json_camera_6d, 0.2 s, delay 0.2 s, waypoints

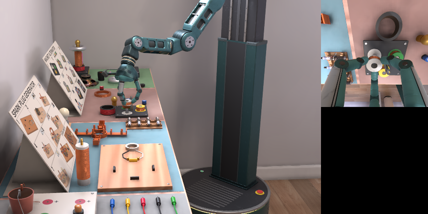R -144 -28 1991, -1 95 31, 42 -28 86, 33, tips 0 -25 151, 21 12 151, -21 12 151. Base. Camera 1470, 1 -95 -31
{"arm": {"position": [-0.144, -0.028, 1.991], "rotation": [-0.909, -0.137, 0.394, 0.417, -0.280, 0.865], "gripper": 0.033, "thumb": [0.000, -0.025, 0.151], "index": [0.021, 0.012, 0.151], "middle": [-0.021, 0.012, 0.151]}, "base": [0.000, 0.000, 0.000]}

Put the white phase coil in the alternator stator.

{"arm": {"position": [-0.145, 0.007, 2.002], "rotation": [-0.907, -0.139, 0.397, 0.421, -0.268, 0.867], "gripper": 0.018, "thumb": [0.000, -0.015, 0.147], "index": [0.009, 0.005, 0.145], "middle": [-0.009, 0.005, 0.145]}, "base": [0.000, 0.000, 0.000]}
